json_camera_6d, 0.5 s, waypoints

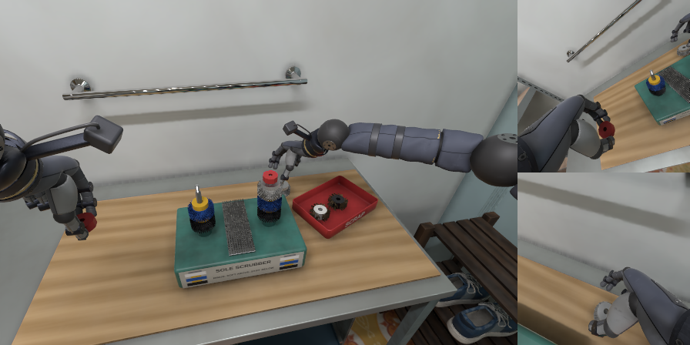R 55 -1 811, -43 78 46, -22 -58 78, 65, tips 15 6 125, 24 87 126, 6 87 125, -10 40 66, -22 39 59. L -253 69 394, -1 80 60, 35 57 -75, 25, tips 16 -26 124, 24 -66 126, 6 -66 125, -10 -43 56, -22 -42 51. Base. Camera 576, 0 -80 -60
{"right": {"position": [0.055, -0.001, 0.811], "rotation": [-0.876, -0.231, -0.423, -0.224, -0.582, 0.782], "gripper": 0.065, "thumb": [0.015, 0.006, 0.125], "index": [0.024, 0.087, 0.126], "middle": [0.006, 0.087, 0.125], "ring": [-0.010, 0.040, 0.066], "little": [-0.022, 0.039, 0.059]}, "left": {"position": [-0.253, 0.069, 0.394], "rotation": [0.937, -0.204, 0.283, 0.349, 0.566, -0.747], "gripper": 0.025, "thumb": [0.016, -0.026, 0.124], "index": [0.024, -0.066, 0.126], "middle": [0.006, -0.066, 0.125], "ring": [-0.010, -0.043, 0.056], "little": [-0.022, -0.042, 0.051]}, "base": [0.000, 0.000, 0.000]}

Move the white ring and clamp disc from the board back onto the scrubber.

{"right": {"position": [0.071, 0.012, 0.830], "rotation": [-0.878, -0.232, -0.419, -0.219, -0.583, 0.782], "gripper": 0.066, "thumb": [0.015, 0.006, 0.124], "index": [0.024, 0.087, 0.126], "middle": [0.006, 0.088, 0.125], "ring": [-0.010, 0.041, 0.066], "little": [-0.022, 0.039, 0.059]}, "left": {"position": [-0.254, 0.069, 0.394], "rotation": [0.933, -0.209, 0.293, 0.360, 0.564, -0.744], "gripper": 0.010, "thumb": [0.017, -0.040, 0.121], "index": [0.023, -0.058, 0.123], "middle": [0.006, -0.061, 0.124], "ring": [-0.011, -0.043, 0.055], "little": [-0.021, -0.042, 0.051]}, "base": [0.000, 0.000, 0.000]}
